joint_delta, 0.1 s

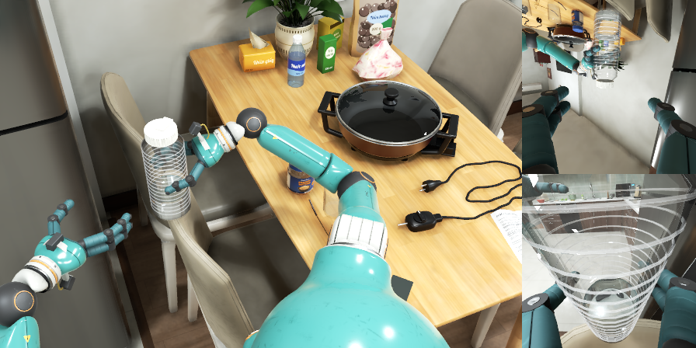R joints 24 63 24 107 -74 61 -125, 531 -339 1035, 64 69 -34, 74 -68 0, 81, tips 0 -50 145, 12 47 147, -12 50 147. L joints 80 35 -29 93 -71 48 52, 533 -104 1132, 3 -100 -9, 100 3 0, 112, tips 0 65 146, 12 -64 147, -12 -64 147. Torso joints 422. Camera -60 474 1955, 29 -67 -68, -92 -39 0

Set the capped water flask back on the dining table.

R421500577500465472528485t500527497i500476498m500476498 L499500501499502502498501t500500500i500500500m500499500
